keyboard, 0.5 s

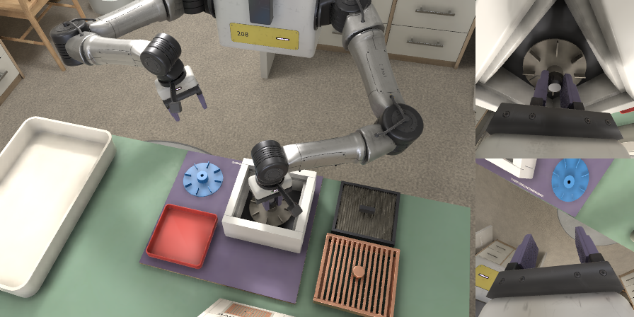R -195 832 772, 21 98 -7, -93 18 -33, 66. L 4 991 580, 0 100 0, -93 -1 -38, 23. Base. Camera 1062, -7 81 59, 100 8 0

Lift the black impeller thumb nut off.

L> q58 x23
